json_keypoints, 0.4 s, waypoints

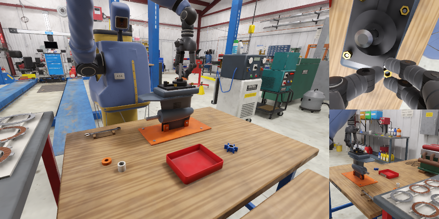R 559 190 296, -1 -1 -100, -97 -22 1, 0, tips 0 -12 176, 15 10 178, -15 10 178. Camera 1212 -310 384, -81 48 -33, 50 87 2
{"arm": {"points": [559.7, 190.7, 415.7, 568.5, 192.0, 295.6, 549.0, 187.5, 295.8], "thumb": [0.0, -11.6, 176.4], "index": [15.2, 10.1, 177.7], "middle": [-15.2, 9.8, 177.6]}}

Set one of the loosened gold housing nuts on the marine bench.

{"arm": {"points": [566.9, 177.7, 506.0, 575.8, 179.0, 385.9, 556.3, 174.5, 386.1], "thumb": [0.0, -8.1, 174.9], "index": [15.2, 7.8, 176.7], "middle": [-15.2, 7.5, 176.7]}}
